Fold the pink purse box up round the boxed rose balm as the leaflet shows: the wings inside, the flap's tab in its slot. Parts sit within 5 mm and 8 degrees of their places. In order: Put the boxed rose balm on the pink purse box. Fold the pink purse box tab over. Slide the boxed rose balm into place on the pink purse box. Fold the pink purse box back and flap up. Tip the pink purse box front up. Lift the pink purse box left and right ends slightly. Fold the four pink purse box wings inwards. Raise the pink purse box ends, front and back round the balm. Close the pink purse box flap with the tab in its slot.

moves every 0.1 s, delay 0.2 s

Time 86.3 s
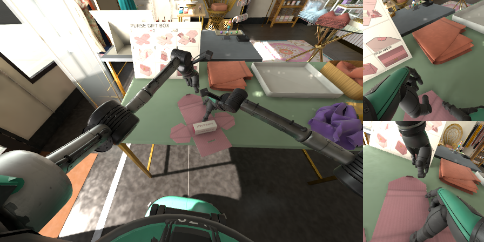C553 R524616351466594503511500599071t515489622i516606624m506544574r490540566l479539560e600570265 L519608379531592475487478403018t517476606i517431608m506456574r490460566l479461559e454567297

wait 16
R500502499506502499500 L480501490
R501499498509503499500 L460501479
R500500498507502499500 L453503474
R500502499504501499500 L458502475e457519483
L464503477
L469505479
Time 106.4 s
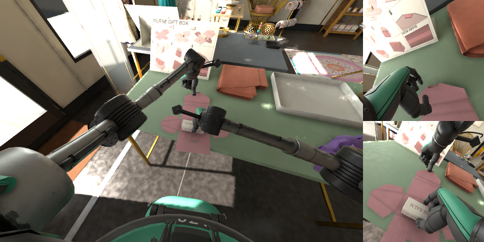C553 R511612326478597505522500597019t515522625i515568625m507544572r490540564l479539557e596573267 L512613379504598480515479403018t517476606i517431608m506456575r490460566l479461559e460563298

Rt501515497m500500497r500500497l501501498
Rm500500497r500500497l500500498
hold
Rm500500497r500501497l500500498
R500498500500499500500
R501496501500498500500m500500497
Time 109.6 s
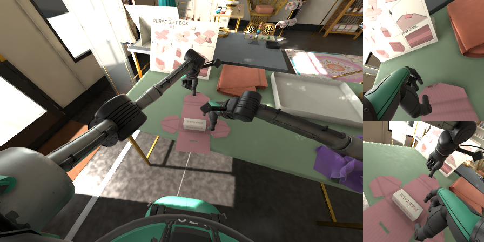C553 R525606328483598497479499598038t515511615i515584619m506544574r490540566l479539560e610562260 L512613379504598480515479403018t517476606i517431608m506456575r490460566l479461559e460563298

R520498498501481497500t499500500i499501501
R517499499501481497500t500505499i500497500m500500499r500500498l500500499
R514500500502482498500t500501499i500498498m500500501r499500500l501500500
R512501499502482498500t500503499i500496498m501500500r500500499l500500499
R510502499502481498500t501511496i502489495m500500497r500500498l500500498
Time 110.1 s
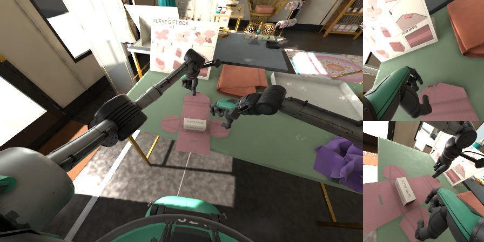C553 R536606327489599495447498585027t516518608i516577609m506544573r490540565l479539559e617555253 L512613379504598480515479403018t517476606i517431608m506456575r490460566l479461559e460563298

R509503499502481498500t501499500i500501500m500500501r500500501l500500501e502494500
R508505499502481498500t500496500m500500501r500500501l500500501
R508507499503481498500m500500502
R506509499503481498500
R505510499502481498500
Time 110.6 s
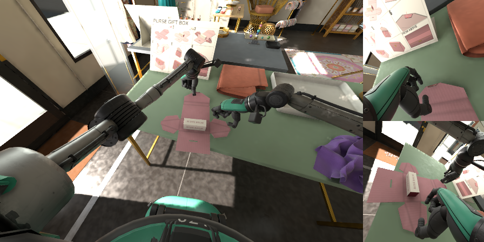C553 R541608327494600497421497562026t516519607i516576608m506544574r490540566l479539560e619552251 L512612379504598480515479403018t517476606i517431608m506456575r490460566l479461559e460563298

R504512499502481498500
R503513499502482499500
R501510499502486499500
R500504500501493499500
hold
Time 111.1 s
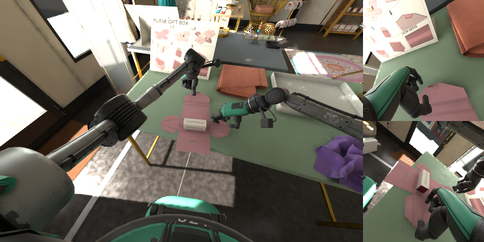C553 R543614326497600500405497532027t516517607i516577608m506544574r490540566l478539560e617555253 L512612379504598480515479403018t517476606i517431608m506456575r490460566l479461559e460563298

hold
hold
R499507501501500500500 L501504497
R498515501 L501508495499500501500
R499516501 L500509495
R500512500 L500506495
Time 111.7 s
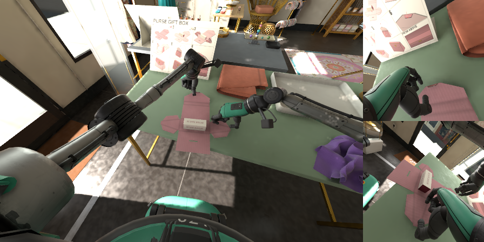C553 R543615327498600501404497528027t516517607i516577608m506544574r490540566l478539560e616556255 L512613379504598480515479403018t517476606i517431608m506456575r490460566l479461559e460563298

R500510500 L500503494
R500510499 L499501493
R500511499 L499499494500501500500
L499496494
Ri500499500 L499492493502502501500
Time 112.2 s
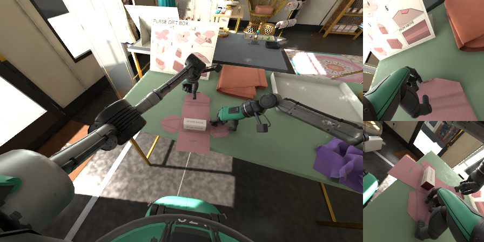C553 R543620328498600502404497529027t516518606i516577607m506544574r490540566l478539560e615558256 L512616376503598479515479403018t517476606i517431608m506456575r490460566l479461559e459566297

L498488491503504501500
L498483490505505500500
L497479488506506500500
Rt501499501 L496476485507507499500i500500499
L496476482509509497500
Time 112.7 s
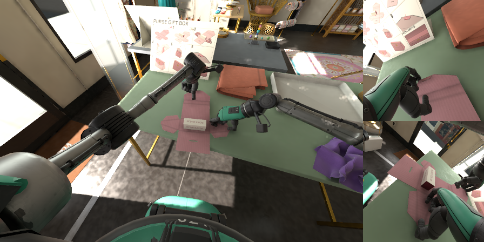C553 R543620328498600502404498529027t516518606i516577607m506544574r490540566l478539560e615558256 L511610371502599485510484402018t517476606i517430608m506456575r490460566l479461559e452571296

Ri500499501 L495476479510510496500e468510493
Rt500498501 L494477478509510496500
L494480476508510495500
L494483475507511494500
L494485473506511494500
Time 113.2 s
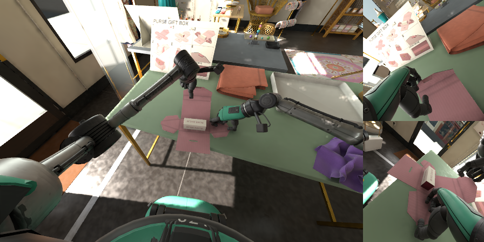C553 R543620328498600502404498529027t516518606i516576607m506544574r490540566l478539560e615558256 L509597361506600502494502400018t517476606i517430607m506456575r490460566l479461559e437576292

L494487473506510494500
L497493483503507496500
Ri500501501 Li500501500
hold
L500501502
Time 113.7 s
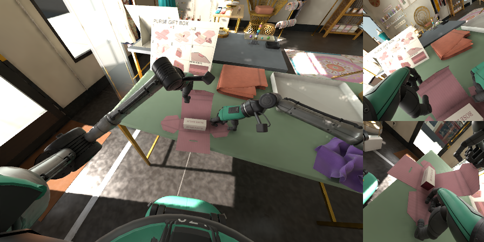C553 R543620328498600502404498529027t516517607i516576608m506544574r490540566l478539560e615558256 L507588348517598512477516404018t517476606i517430607m506456575r490460566l479461559e424581285

L499500499500501500500
L497497487500506497500i499501501
L495494474500511494500
L493495467499514492500e470502480
Ri499502500 L493498467498514492500e468500478
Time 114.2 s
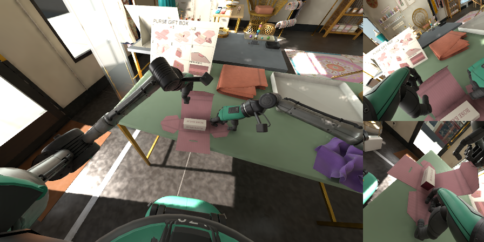C553 R543620328498600502404498529027t516517607i516576608m506544574r490540566l478539560e615558255 L506588345519598511474516405018t517476606i517430608m506456575r490460566l479461559e421581283

Rt499498500 L493504468496515492500i500501499
L493509468494515493500
L493513469491514496500
L494515471489511499500
Rt500498501 L495518473486508501500
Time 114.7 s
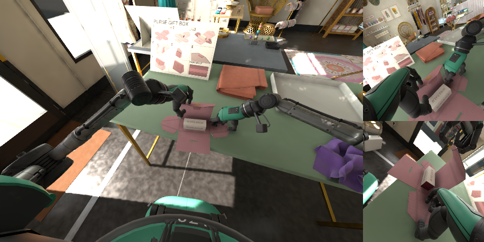C553 R543620328498600502404498529027t516518606i516577607m506544574r490540566l478539560e615558256 L504588326534594500452518414017t517476606i517431608m506456575r490460566l479461559e406582271

Ri500501501 L496520476485506502500
L498514486490504502500i499499500
Rt501498501
hold
hold
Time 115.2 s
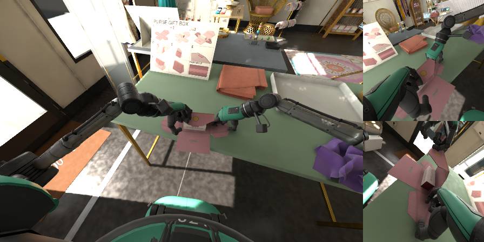C553 R543620328499600502404498529027t516518606i516577607m506544574r490540566l478539560e615558256 L501596312533592476441501420018t517476606i517431607m506456575r490460566l479461559e401581266

L500501502
Ri499501501
Rt501498500 L500502504
hold
hold
hold
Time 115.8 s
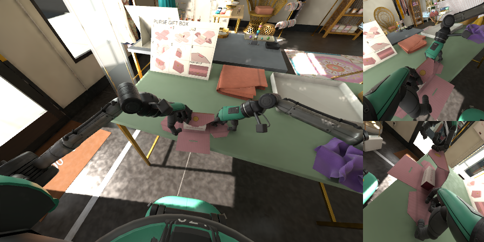C553 R543620328498600502404498528027t516517606i516577607m506544574r490540566l478539560e615558256 L501596312532591476440500420018t517476606i517431607m506456575r490460566l479461559e401581266

L503491512502498501500t499505500i498493500
Rt501497501 L505481521504497502500t498507500i498490500
L502477518504496505500i498490500
L497480509502495509500t500502500
L493486500500495512500
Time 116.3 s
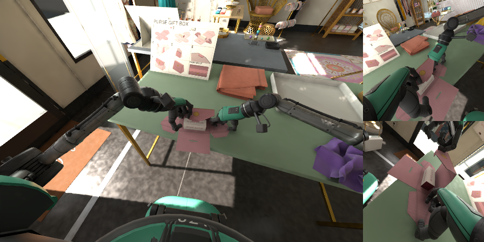C553 R543620328498600502404498528027t516517606i516576607m506544574r490540566l478539560e615558256 L502592316532593479442502418025t516480606i516425607m506456575r490460566l479461559e403581270

L491492493498495514500i499500500
L489497486496495515500i499502500
L490502480496496514500i500503500
Rt501498501 L497514478500496510500i500503500
L506527478505496506500
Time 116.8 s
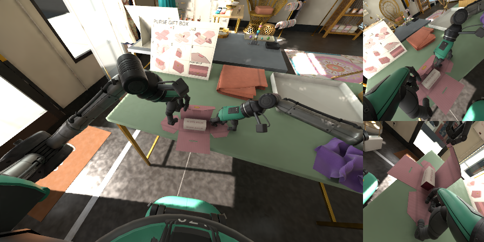C553 R543620328498600502404498528028t516517606i516576608m506544574r490540566l478539560e615558256 L497586315513597480451489414029t516482606i516420608m506456575r490460566l479461559e408576279

L514539480508497504500
L518544483509497503500i500501500
L518539488511496501500
L516531492513495498500
L514524494515494497500
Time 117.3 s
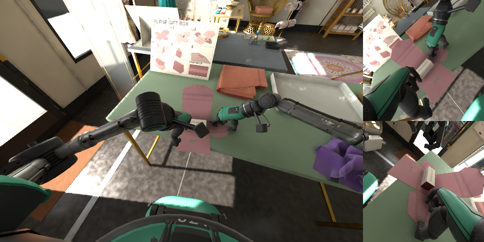C553 R543620328498600502404498528028t516517607i516576608m506544574r490540566l478539560e615558256 L501601303502599489458491410028t516482606i516423608m506456575r490460566l479461559e410581276

L513521496515494496500
L512518497516494496500
L510515497515495497500
L506508498509497498500
hold
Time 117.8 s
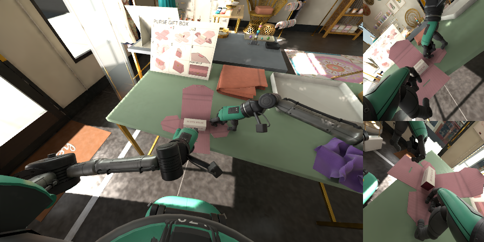C553 R543620328498600502404498528028t516517607i516576608m506544574r490540566l478539560e615558256 L508613301506599513467514407028t516482606i516423608m506456575r490460566l479461559e413589269

hold
Rt501499500 L500501502500500500500
hold
hold
L500500501
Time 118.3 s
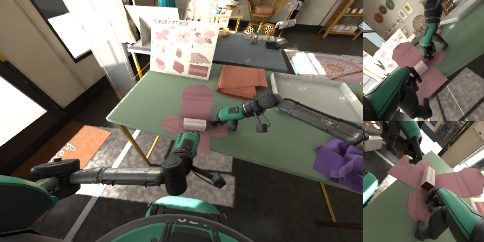C553 R543620328498600502404498528027t516517606i516576608m506544574r490540566l478539560e615558256 L510615300508597525471526408028t516482606i516423608m506456575r490460566l479461559e414590267

hold
L500500501
L500499501
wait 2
Rt501498501
hold
L501506501502500499500e498499501
L502516502506500498500
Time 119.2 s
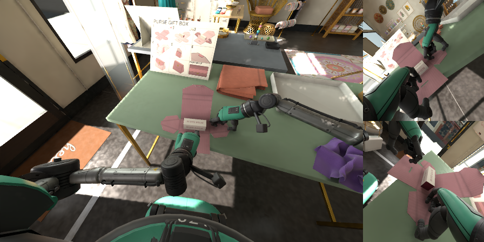C553 R543620328498600502404498528027t516517606i516577608m506544574r490540566l478539560e615558256 L510615300508597524471526408028t516482606i516423608m506456575r490460566l479461559e414590267

L502520504509500497500
L502517505510500497500
Ri500500501 L503510509508500497500
Rt500498501 L503505513
L503502515
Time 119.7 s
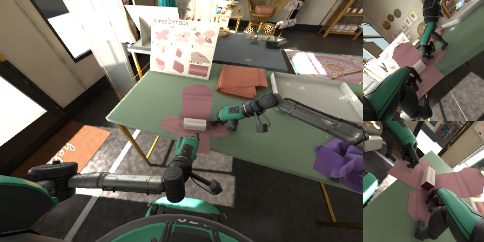C553 R543620328498600502404498528027t516517606i516577608m506544574r490540566l478539560e615558256 L511621301511593535472537411028t516482606i516423608m506456575r490460566l479461559e412591265

L502500514499500500500
L501497511497500501500
Ri500501500 L501493506494500502500
L501488504490500503500e506496512
Rt499498500 L501484504487500504500e509494516
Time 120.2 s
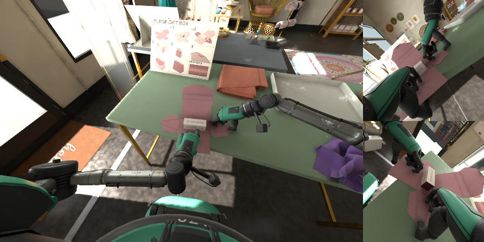C553 R543620328498600502404498529028t516517607i516576608m506544574r490540566l478539560e615558256 L512622307512592537472539412028t516482606i516423608m506456575r490460566l479461559e413590266

Rt499498501 L502480507485500505500
L503477510484500506500
L503476514483500506500
L503477518484500505500
L503479522486501504500t500501500
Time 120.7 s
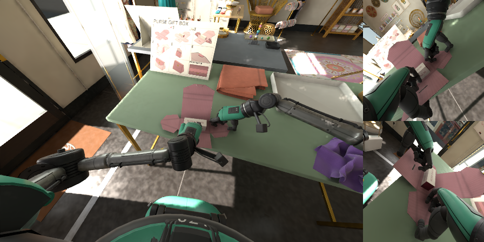C553 R543620328498600502404498529028t516517606i516577607m506544574r490540566l478539560e615558256 L512613309504599515471515406028t516482607i516424608m506456575r490460566l479461559e419588274

Ri500500501 L504482525488501504500
L505487527489500504500
Rt499498501 L505493528491500503500
L504497528493500502500
L504499526496500501500t499499500e509490511
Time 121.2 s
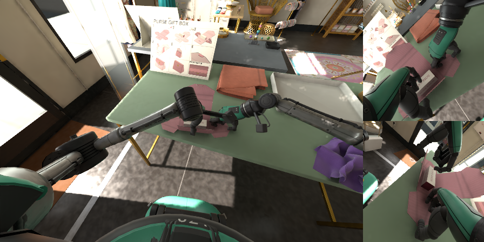C553 R543620328499600502404498529028t515517607i516577608m506544574r490540566l478539560e615558256 L513603320497599490470489405029t516483607i516424608m506456575r490460566l479461559e430583285

L504502524497500501500
L503504523497499501500t499499499
L502504518
Rt498499501 L502502509499500500500t500500499
hold
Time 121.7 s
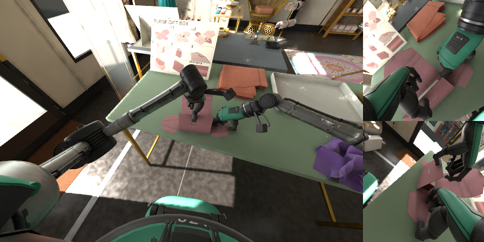C553 R543620328498600502404498529028t515517607i516577608m506544574r490540566l478539560e615558256 L515603333494598481470480407028t516483607i516424608m506456575r490460566l479461559e436579290

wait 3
Lt501500500
L500502502
hold
Rt498499501 L500502502500500500500
hold
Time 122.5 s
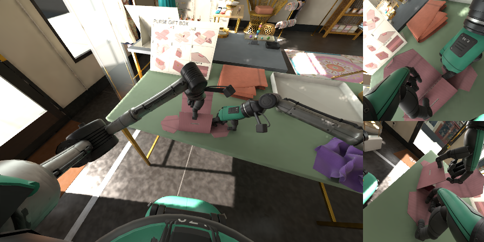C553 R543620328498600502404498529028t515517607i516577608m506544574r490540566l478539560e615558256 L515604335494598480470479407028t516482606i516424608m506456575r490460566l479461559e436578291

Ri500499500
L500500500500501500500
L495496491501505500500t499501500
Rt498499501 L490491482501509500500
L486489480501510499500
L483490484502511499500
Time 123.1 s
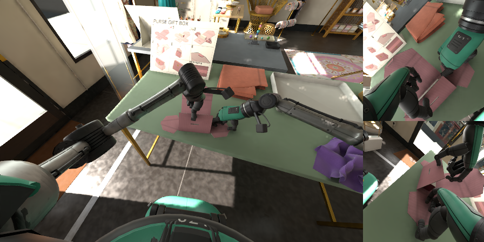C553 R543620328498600502404498529027t515518606i516576607m506544574r490540566l478539560e615558255 L514603333493598481467480408028t516483606i516424608m506456575r490460566l479461559e434578290

L479493489502514499500
L476494493502517498500t500499500
L473495497502519498500
R500510500 L470496500502519498500
R500507500 L472499504502519497500
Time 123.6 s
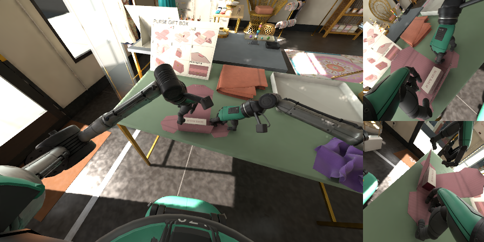C553 R543620328498600502404498529027t515518606i516576607m506544574r490540566l478539560e615558256 L503597324492599489443486419028t516483607i516424608m506456575r490460566l479461559e420578285

R500503500499499501500 L475501508501519496500
R500500500 L478503511501519496500
R500496501t498499501i499501500 L479506513501519496500
R500494501i500501500 L479508514501518496500
R500494500t501500500 L480510514501518495500
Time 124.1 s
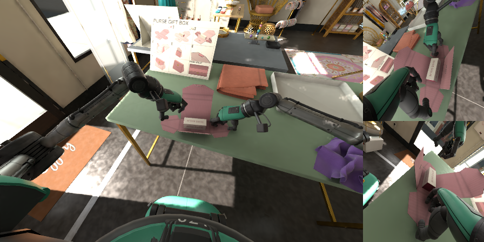C553 R543620327498600501404498528028t514517607i516576608m506544574r490540566l478539560e615558255 L489597327495600496418494444028t516482607i516424608m506456575r490460566l479461559e403574276

R500495499t503501499 L481513514501519495500
Rt503501499 L483515513502519496500
R501498500500500501500 L487516510502519496500
R503499500 L491517507502519496500
R507500500501500501500 L495518504501516496500
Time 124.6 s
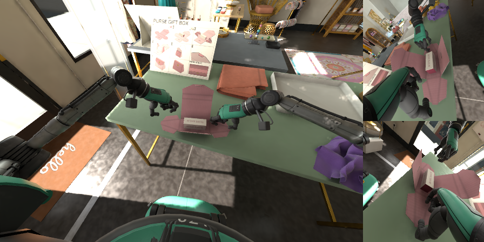C553 R543617327497600501404497528028t515517607i516577608m506544574r490540566l478539560e615557255 L479604334502600499403502475028t516482607i516424608m506456575r490460566l479461559e398572272

R510501500501500502500 L498520502501512498500
R512501500500500503500 L501525500501506499500
R513500500 L503527499500502500500
R509500500501500501500 L502518499
Re502496499
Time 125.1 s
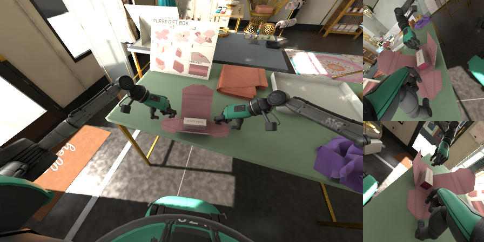C553 R547617327494600502404493528027t516517607i516577608m506544574r490540566l478539560e617557252 L477616336507600500400507496028t516482607i516424608m506456575r490460566l479461559e400575272

hold
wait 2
R500500500
L500500499
L500499498
hold
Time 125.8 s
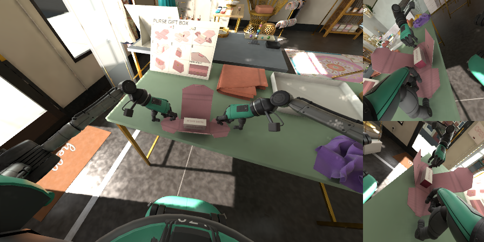C553 R549617327493600503404493528027t516517607i516577608m506544574r490540566l478539560e618556251 L478618336507600500400507496028t516482607i516424608m506456575r490460566l479461559e401577272

L500499499
hold
hold
R499505500499499500500 L497504500500499499500
R497510501 L495508499
R496510501499500500500 L497508499
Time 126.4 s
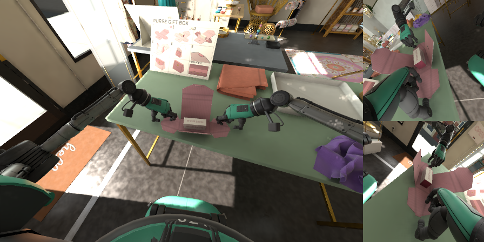C553 R549617327493600503404493528027t516517607i516577608m506544574r490540566l478539560e618556251 L478618335507600500400507496028t516482607i516424608m506456575r490460566l479461559e401577271

R496506501 L502505500
R494504500 L505503499
R493504500 L506501499
R493503500t501500500 L506501500t500501500
R494503500 L505500500
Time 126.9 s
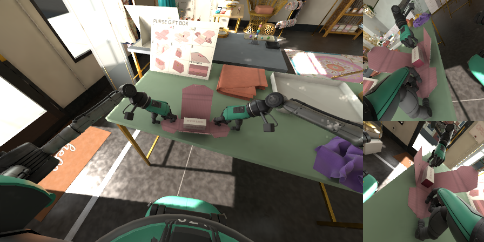C553 R546620328494600502404493528027t515517606i516577608m506544574r490540566l478539560e616558254 L478621335507600500400507495028t516482606i516424608m506456575r490460566l479461559e401578271

R495500500500499499500 L504498500501500502500
R495497500499500496500 L503495500501500505500t501499499
R494490501499500492500 L504488500501499508500t501498499
R493484500498500489500t501503499 L506483499502500511500t501497499
R491480500498500486500t501503498 L508481498502500515500
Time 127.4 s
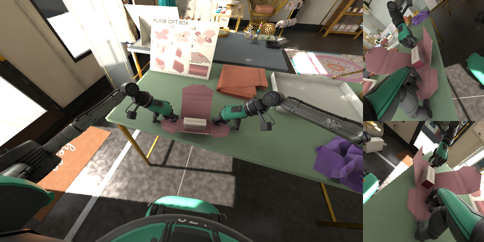C553 R545619328499600501404499528029t516515608i516577608m506544574r490540566l478539560e615557255 L479620335502600501400502495030t516485607i516424608m506456575r490460566l479461559e402577271

R488480501498500484500t501504498 L510480498502500516500t500496498
R486481502498500483500 L513481498502499516500t501496498
R483483502498500484500t501504497 L515483498503499516500t501496498
R479485502499500487500t501504497 L519485497502500514500t501496498
R478487502499500489500t500504497 L521486497502500511500
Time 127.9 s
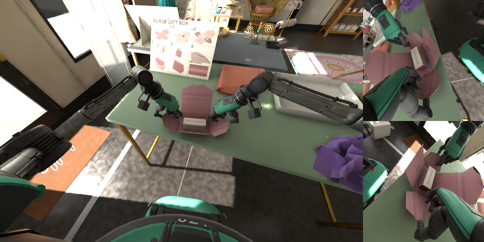C553 R542609329526597498407526526029t516516607i516577608m506544574r490540566l478539560e611552264 L482610334475597504403475494029t516484607i516424608m506456575r490460566l479461559e407573281

R482489501499500492500t500504498e485491518 L517488497501500507500
R489491501499501495500t500504498 L509490499501500505500
R499491500 L499490500
R506490499t500500499 L493489501t500501500
R506492498t500497501 L495491500t499502501
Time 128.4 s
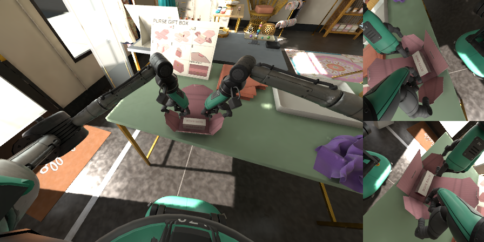C553 R536602329541591496412540526024t516520605i516577608m506544574r490540566l478539560e603548274 L489603333460591506408460494025t517480605i516423608m506456575r490460566l479461559e417570289

R502496499 Lt499503501
Rt500497501
hold
hold
hold
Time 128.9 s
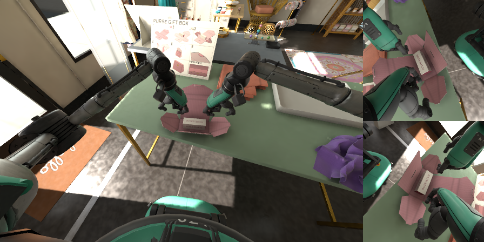C553 R537600329541591496412540526027t516518606i516577608m506544574r490540566l478539560e604547273 L487600334460591507408460494028t516483606i516424608m506456575r490460566l479461559e416568290

R506493498501504507500t499494505i499505505 L493493500499496493500t499505505i499495505e487498494
R512486497503507513500t499490512i499511514 L487487500499492486500t499510512i499489514e475499487
R515484497504509516500t499487516i499514516 L486484500499491483500t499513515i499486516
R514486496503509517500t497485512i500515510 L486486499498491483500t498516512i500485510
R513488497503509517500t499483505i501514503 L487488500498491483500t499517506i500486503
